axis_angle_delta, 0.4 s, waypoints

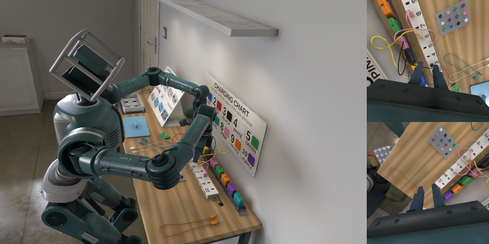R 458 -144 240, -7 8 -99, 40 91 4, 21. L 517 150 183, -4 -10 -99, -92 40 0, 26. Base. Camera 234 -1036 910, 15 86 -49, 99 -14 6

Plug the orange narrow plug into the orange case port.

right position: 0.0 0.0 0.0
left position: 0.0 0.0 0.0
base: 0.0 0.0 -13.0
